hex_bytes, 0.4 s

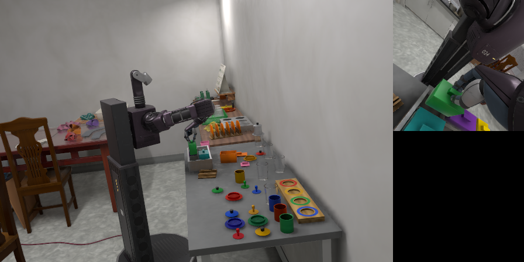R -97 574 1970, -2 100 -2, -100 -2 0, 7, tips 12 28 104, 20 47 106, 5 48 105, -9 36 47, -19 35 43. Base. Camera 752, -3 25 97, 99 11 0

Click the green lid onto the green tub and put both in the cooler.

7F97E990E76280B838FFF800800800800800800800800800800800800800800800800800800
